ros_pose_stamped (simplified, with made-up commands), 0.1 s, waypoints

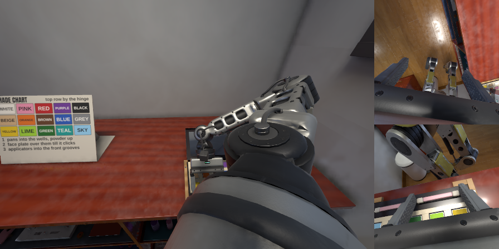R 127 -301 30, -40 60 -69, 84 54 -1, 87. L 442 145 370, 0 0 -100, 0 -100 0, 110. Base. Head -60 34. Camera 84 -77 468, 41 -72 -57, -87 -50 0
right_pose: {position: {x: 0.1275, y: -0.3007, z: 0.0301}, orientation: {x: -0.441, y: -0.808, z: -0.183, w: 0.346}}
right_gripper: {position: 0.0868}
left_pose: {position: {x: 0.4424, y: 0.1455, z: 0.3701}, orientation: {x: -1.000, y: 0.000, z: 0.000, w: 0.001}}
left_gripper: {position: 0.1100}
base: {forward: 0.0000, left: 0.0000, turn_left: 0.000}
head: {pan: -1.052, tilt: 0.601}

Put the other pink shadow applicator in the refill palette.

right_pose: {position: {x: 0.1276, y: -0.3007, z: 0.0240}, orientation: {x: -0.440, y: -0.808, z: -0.182, w: 0.347}}
right_gripper: {position: 0.0768}
left_pose: {position: {x: 0.4426, y: 0.1447, z: 0.3703}, orientation: {x: -1.000, y: 0.005, z: 0.000, w: 0.001}}
head: {pan: -1.050, tilt: 0.600}
